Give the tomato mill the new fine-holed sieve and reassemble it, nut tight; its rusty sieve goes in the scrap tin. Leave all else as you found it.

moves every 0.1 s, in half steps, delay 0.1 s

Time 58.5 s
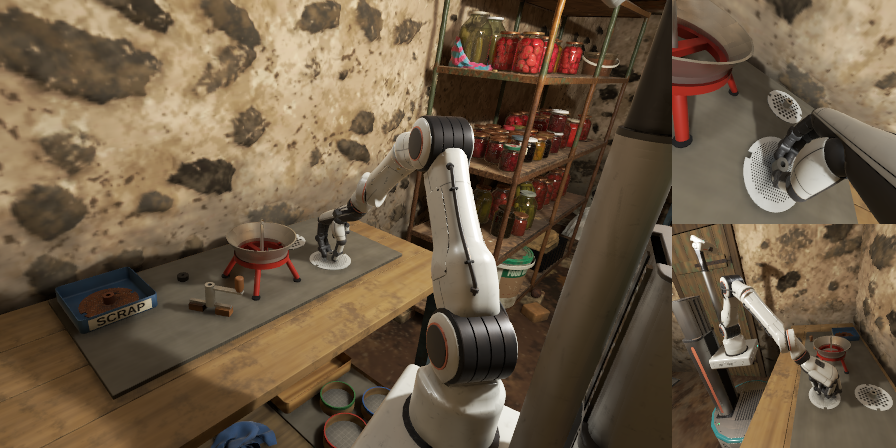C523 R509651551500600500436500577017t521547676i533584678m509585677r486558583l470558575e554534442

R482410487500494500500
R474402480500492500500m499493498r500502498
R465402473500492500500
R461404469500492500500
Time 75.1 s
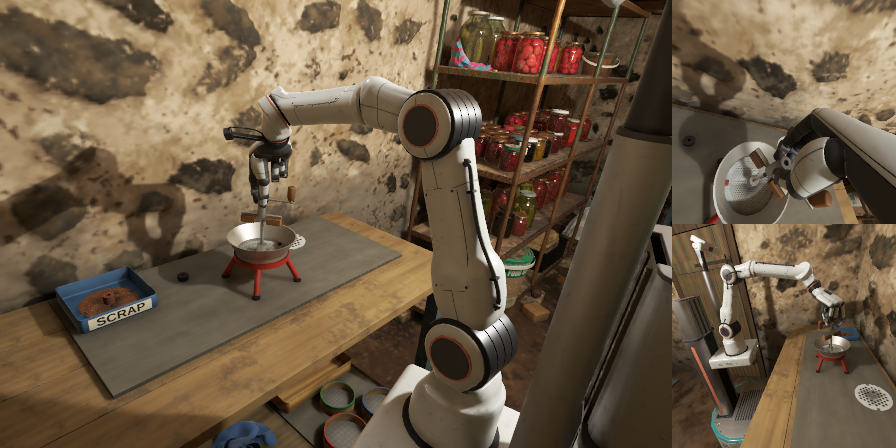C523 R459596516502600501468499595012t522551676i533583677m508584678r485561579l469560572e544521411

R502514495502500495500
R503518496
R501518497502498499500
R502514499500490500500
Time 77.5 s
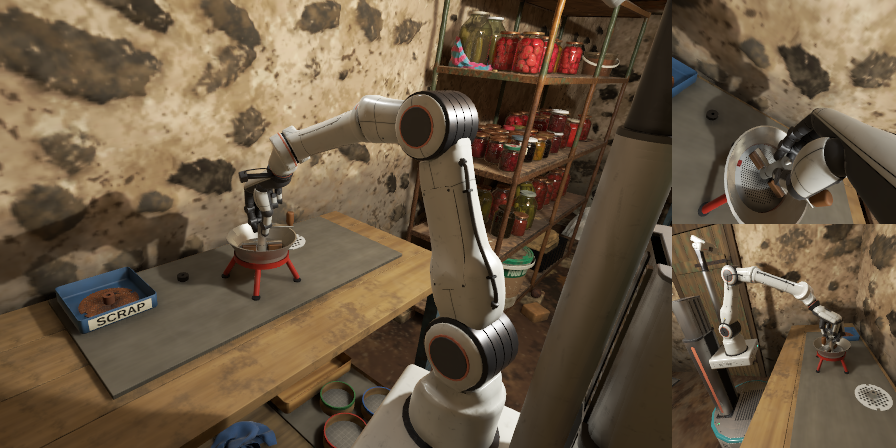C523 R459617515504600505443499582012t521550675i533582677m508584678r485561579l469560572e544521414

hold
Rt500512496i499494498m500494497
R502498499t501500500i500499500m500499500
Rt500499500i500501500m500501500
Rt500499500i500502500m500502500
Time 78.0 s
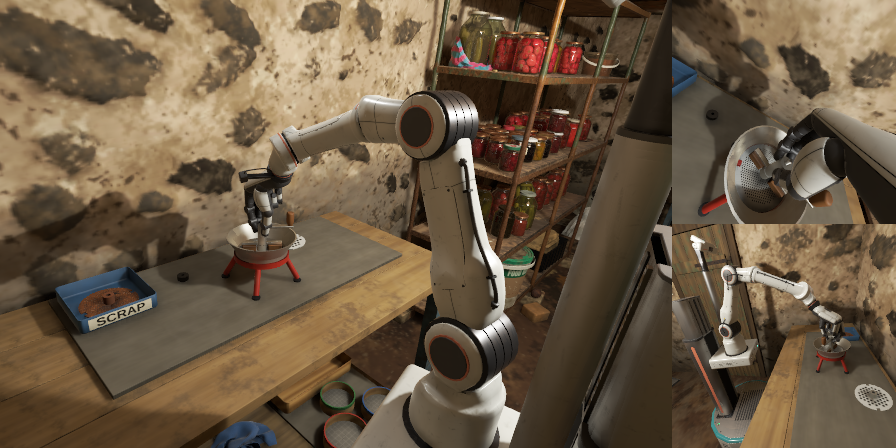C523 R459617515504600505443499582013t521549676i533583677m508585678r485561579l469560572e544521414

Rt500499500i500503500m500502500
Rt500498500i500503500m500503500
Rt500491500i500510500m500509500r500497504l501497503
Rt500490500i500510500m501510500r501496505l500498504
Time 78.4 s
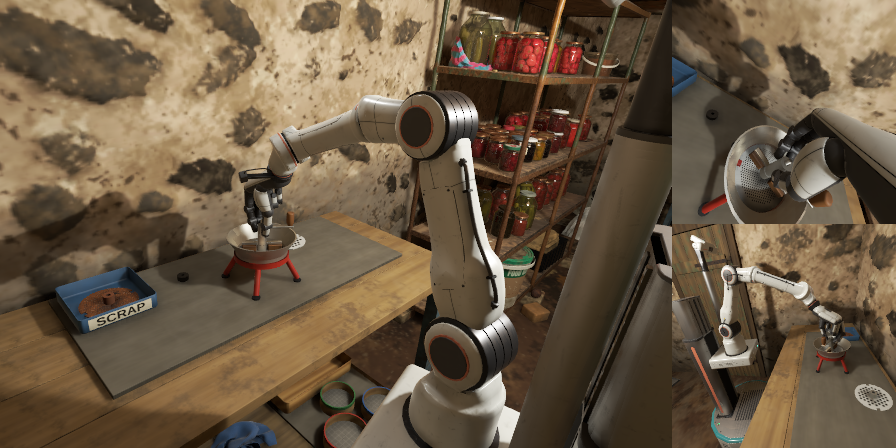C523 R459617515505600504443499582023t521545676i533588678m508590678r485560580l469559573e544521414

Rm501506500r500497510l501497508
R502492499l500499505
R504480498503500501500t500497501i500503501m500502500r500499505
R501464497508500502500r500500503l501500502
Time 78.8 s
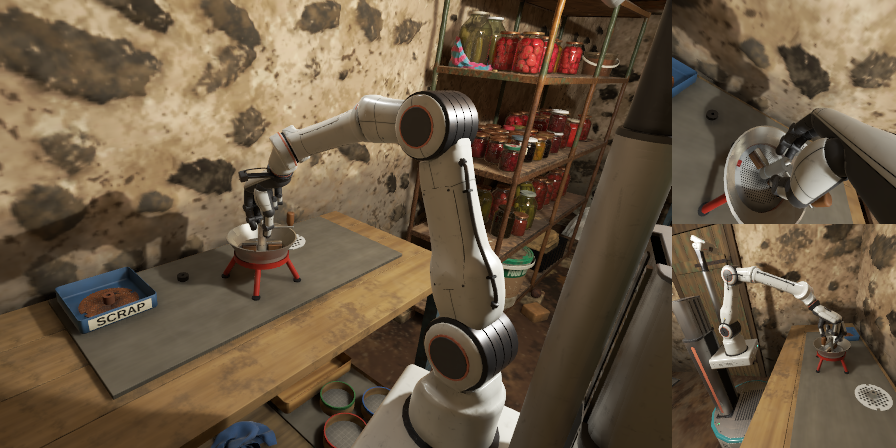C523 R459616515504600505443499582037t521537676i533596678m509596678r486557590l469556580e544521414

R496442493518500504500r500500503l501500502
R487430489528498506500t501499500r500500503l501500502
R468438483533496507500r500500502l500500503
R449460482532494508500
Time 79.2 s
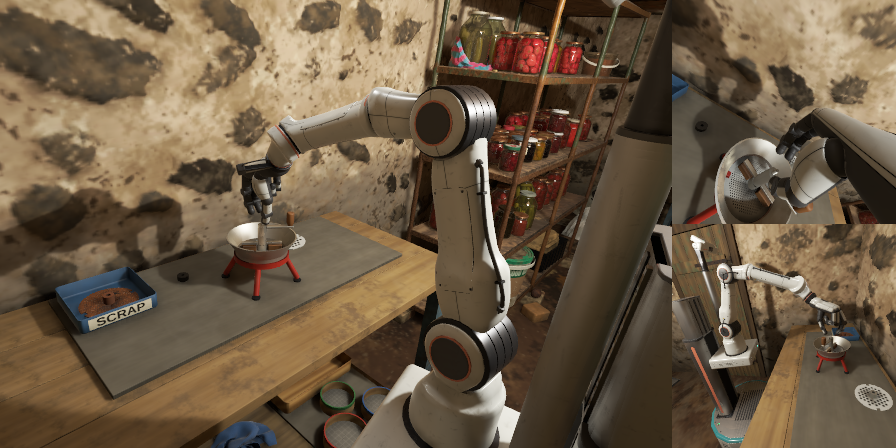C523 R456604515501598521442484580042t521535677i533598679m509598678r486557593l469556582e548519408

R440488482526492506500
R440506482521490505500l501499501
R438514481519490506500
R431528480514488506500
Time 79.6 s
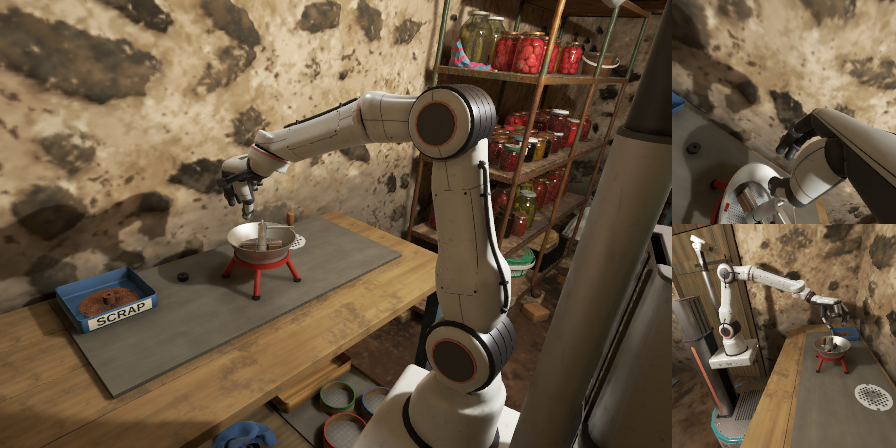C523 R443601512495592538439467572042t521535677i533598679m509598678r486557594l470556585e547518404

R424542481512486505500
R424560486501484502500
R431568489487484498500
R447564494481488494500
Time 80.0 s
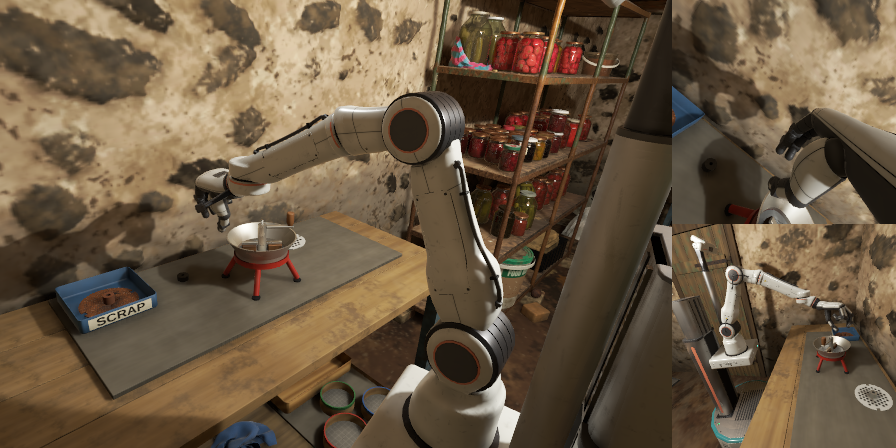C523 R427612509490591541432464564042t521535677i533598679m509598678r486557594l470555585e538522408

R462548497481492494500
R470540500482492496500
R471540502485492497500
R470544500484492495500
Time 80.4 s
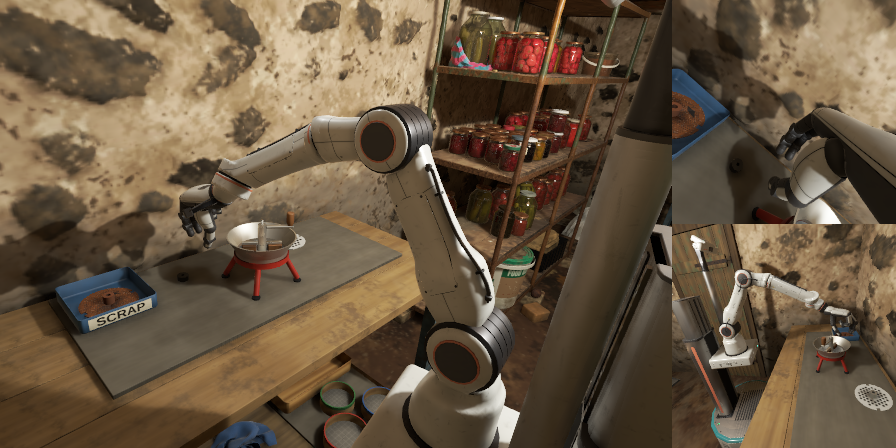C523 R417625507492596526426477563042t521535677i533598679m509598678r486557594l470555585e526529417

R467548497481492494500
R465552498481492494500
R465552498481492494500
R464554496479492495500
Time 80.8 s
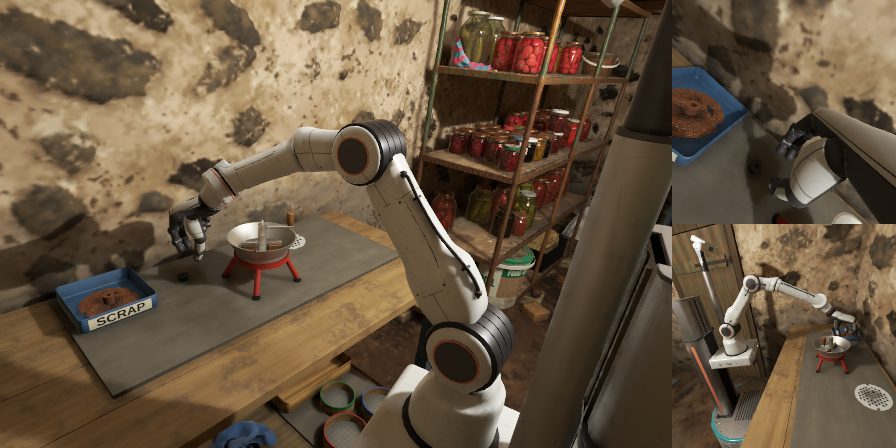C523 R409637506497599511421491561042t521535677i533598679m509598678r486557594l470555585e517539424

R471544497482492496500
R483530498486496496500
R493514499490498498500
hold
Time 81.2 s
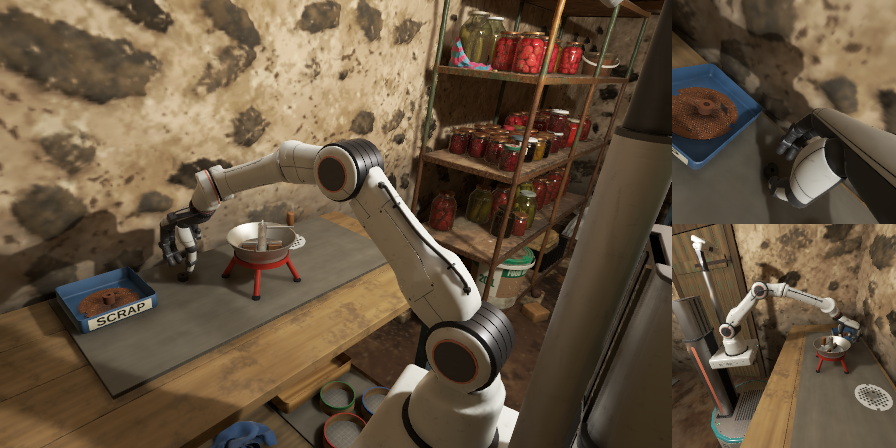C523 R404644505501600500419501558042t521535677i533598679m509598678r486557594l470555585e512547430

hold
R503498501
hold
hold
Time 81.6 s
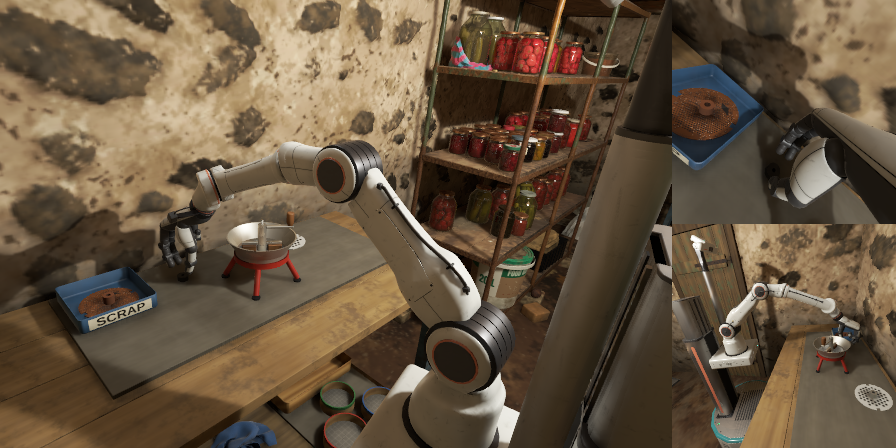C523 R405644505500600500419500558042t521535677i533598679m509598678r486557594l470555585e512547430

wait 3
R502506499t500502500i500497500m500499500
R502518499t500506499i500495499m500497499r500500498l500501498
R502530499t500505500i501494499m500495500r500501500l500501500
R502532499t500504500i501494500r500500501
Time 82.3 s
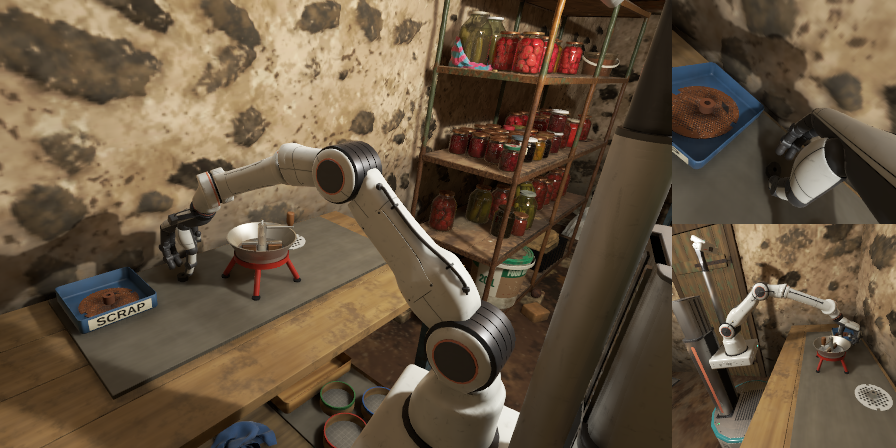C523 R405646505500600500419500558038t522537677i533595678m509597678r486557593l470555584e511548430

R504526498t500503500i500496500m500496500r500500501l500499501
R502516499t499500500i499500500m500499500
R502506499t500505499i499498499m500497499r500500499l501500499
Rt500501500i500499500m500498500r499500500l501500500
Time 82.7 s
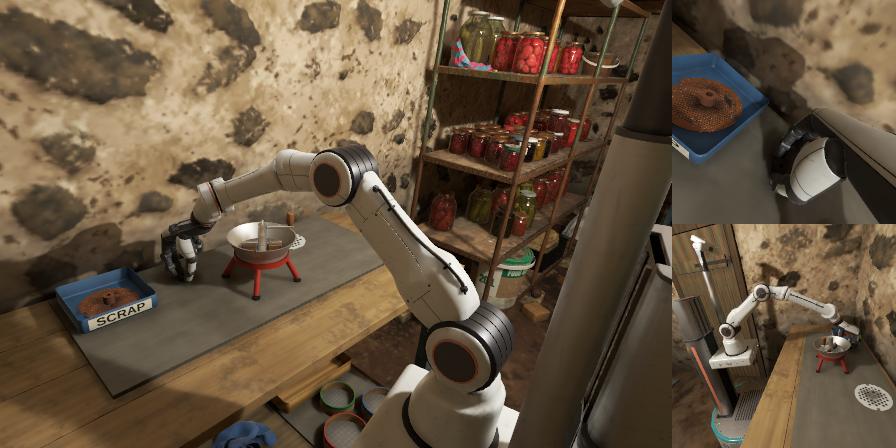C523 R405652505500600500419500558029t522541676i533590678m509592678r486557594l469555585e510549431

Rt500502500i500499500m500499500r500500499
Rt500506498i500497499m500498499r500501497l500500498
Rt501513497i499494499m500494498r500500496l501500496
Rt501513497i499494499m500493498r500500496
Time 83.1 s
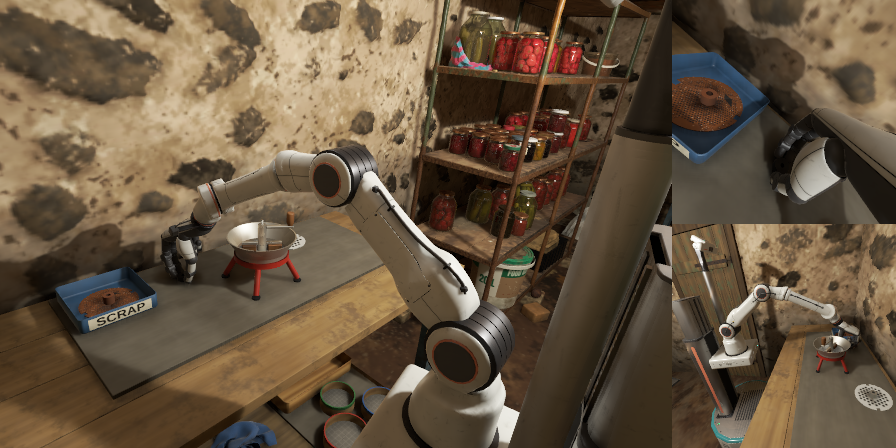C523 R405653505500600500419500558025t521543676i533589678m509591677r486557593l470555584e510550431

Rr500500496l501501496
Ri499493498m500493498r500500496l501501496
Rt501512497r500501496
Rm500493498r500501496l500501497
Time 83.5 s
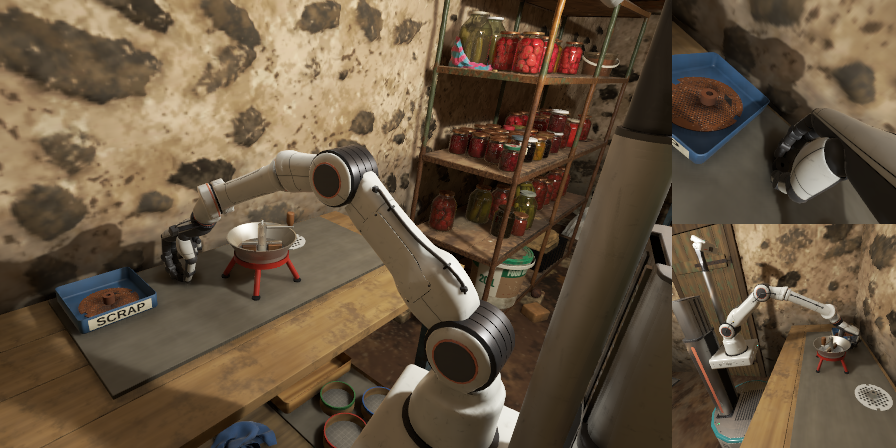C523 R405653505500600500419500558022t522545676i533588678m509590678r486557587l470556579e510550431

Rr500501496l500501497
R504486500
R507470501r499501497l500501497
R515444503500496500500
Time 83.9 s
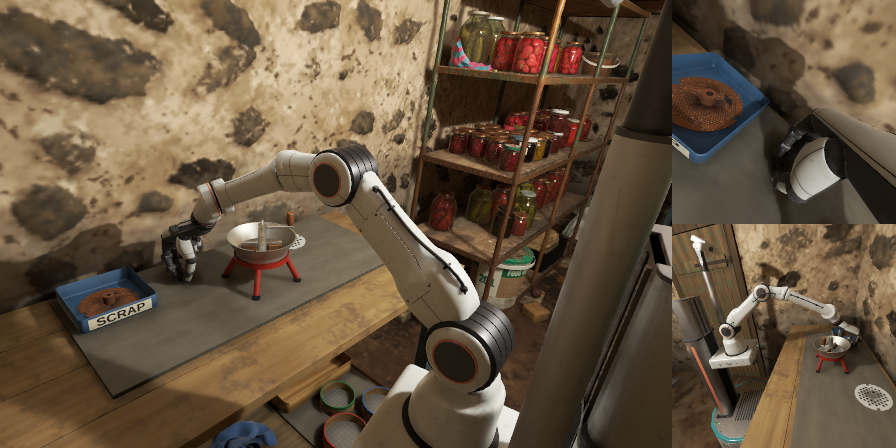C523 R405652505500600500419500558022t522545676i533587678m509590678r486558583l470557575e511549431

R525426505500492500500
R536408508500488500500r500502499l500501499
R545404508500484500500
R553402510500482500500
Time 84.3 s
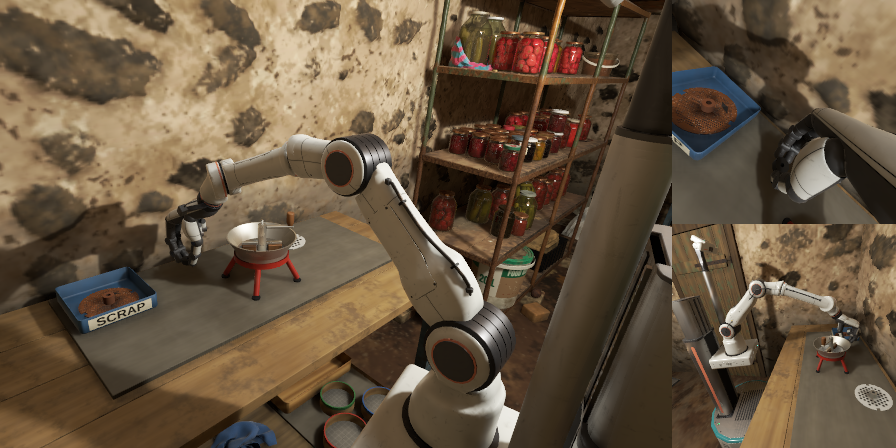C523 R411634506500600501415500552022t522545676i533587678m509590678r486559580l469559573e519540429

R555404509499482498500r499502499
R556402511497482499500
R557404513497482499500
R561412513497482499500
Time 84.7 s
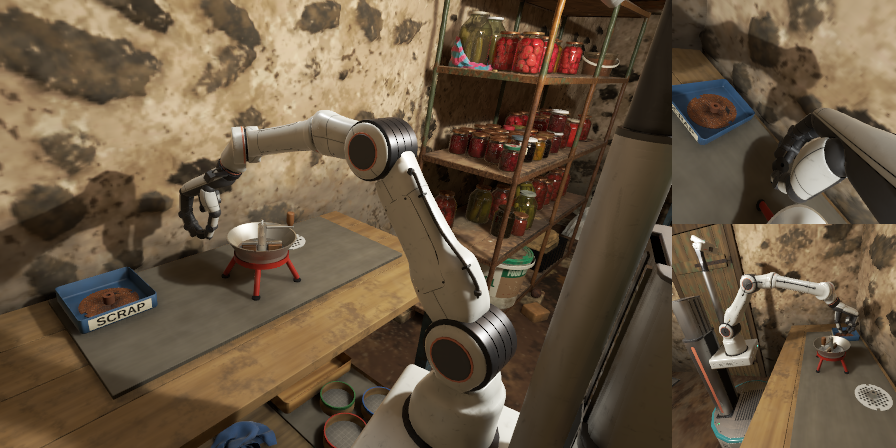C523 R422614509499600501409499541022t522545676i533587678m509590678r485561580l469559572e528533427

R567424514499482498500
R576446516499482498500
R586468517497482499500
R592492519497482499500
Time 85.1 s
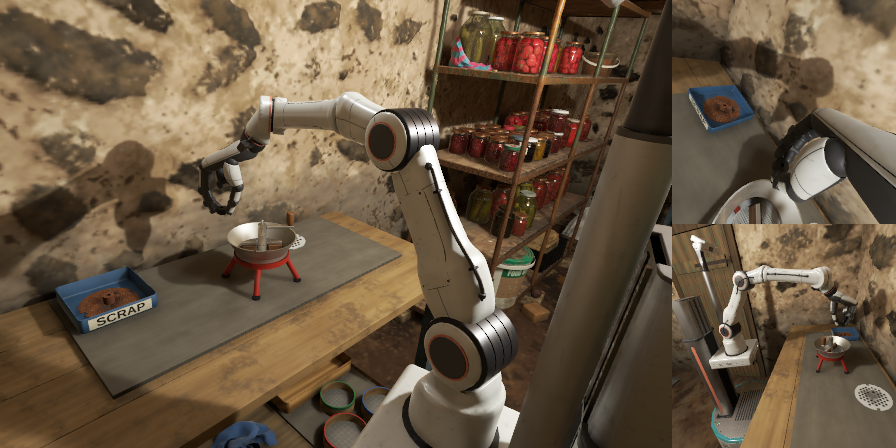C523 R435601511499600502404499529022t522545676i533587678m509590678r485561580l469559572e534530426

R592506519496484497500
R578514515496486497500
R560516511499490498500
R537516505499494498500
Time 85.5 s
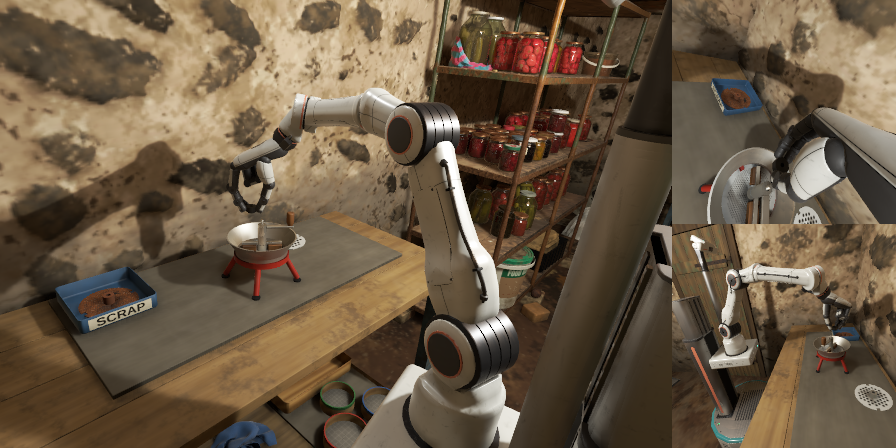C523 R453601515499600500402499518022t522545676i533587678m509590678r485561580l469559572e542527427

R519512501
R507508501
hold
hold
